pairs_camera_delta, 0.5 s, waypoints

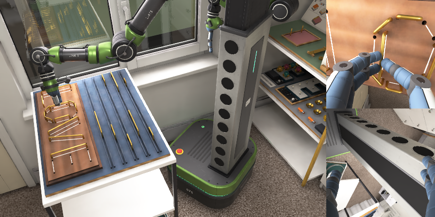R 308 -337 1622, 38 93 0, 69 -28 -67, 126, tips 0 -75 146, 12 74 147, -12 74 147. L -480 -30 1416, -2 60 80, 36 75 -55, 0, tips 0 9 146, 12 -7 147, -12 -7 147. Base. Camera 1754, -5 -75 -67

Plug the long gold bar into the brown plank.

R: position x=+1 y=+0 z=+0 | L: position x=+5 y=+16 z=+15 rotation rx=-0.1 ry=+0.0 rz=+0.0 thumb thumb_x=+0 thumb_y=-7 thumb_z=-3 index index_x=+0 index_y=+6 index_z=-2 middle middle_x=+0 middle_y=+6 middle_z=-2 | base forward=+0 left=+0 turn_left=+0.0
